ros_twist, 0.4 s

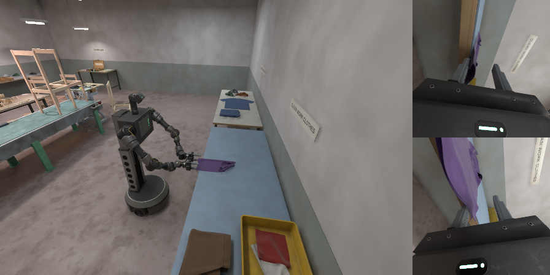R 718 -131 25, 100 0 0, 0 0 100, 52. L 712 13 26, 100 1 0, 0 0 100, 52. Base. Camera 1011 -1486 1180, -13 85 -50, 99 16 2

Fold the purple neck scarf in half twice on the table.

right_twist: {linear: {x: 0.014, y: 0.000, z: -0.019}, angular: {x: 0.00, y: 0.00, z: 0.00}}
right_gripper: {position: 0.034}
left_twist: {linear: {x: 0.004, y: -0.002, z: -0.019}, angular: {x: 0.00, y: 0.00, z: 0.00}}
left_gripper: {position: 0.033}
cmd_vel: {linear: {x: 0.000, y: 0.000}, angular: {z: 0.000}}
